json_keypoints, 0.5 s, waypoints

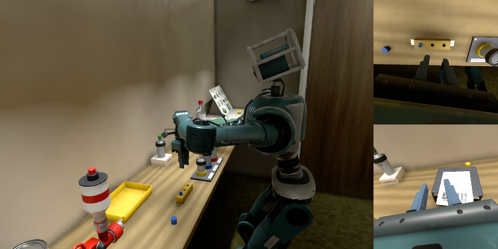R 426 -344 119, 96 5 -29, 6 -100 3, 36. L 396 206 156, 0 -1 -100, -25 -97 1, 27. Base. Camera 66 1090 606, 32 -91 -28, -95 -32 -5
{"right": {"points": [311.4, -350.0, 154.4, 424.2, -316.0, 118.6, 427.8, -371.4, 120.2]}, "left": {"points": [395.4, 207.2, 275.6, 389.8, 183.4, 155.8, 401.5, 229.2, 155.5]}, "base": [0.0, 0.0, 0.000]}

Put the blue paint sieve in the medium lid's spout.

{"right": {"points": [427.8, -400.3, 189.8, 530.0, -391.4, 121.7, 525.5, -446.0, 130.5]}, "left": {"points": [399.8, 254.0, 201.8, 400.0, 229.7, 81.9, 400.2, 277.0, 81.7]}, "base": [-0.1, 0.1, 0.000]}
